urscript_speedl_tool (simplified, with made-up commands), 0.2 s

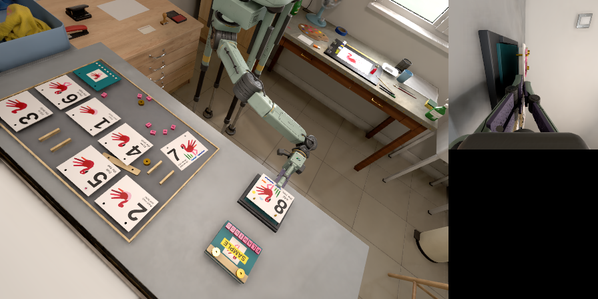R 416 714 367, -59 13 -80, -8 -99 -11, 2. Base. Camera 1554, 21 80 55, 97 -26 0

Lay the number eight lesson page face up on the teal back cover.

speedl(in_tool([0.001, -0.055, 0.008, 0.00, 0.00, 0.00]), a=5)
rq_move(255)
set_base([0.000, 0.000, 0.00])
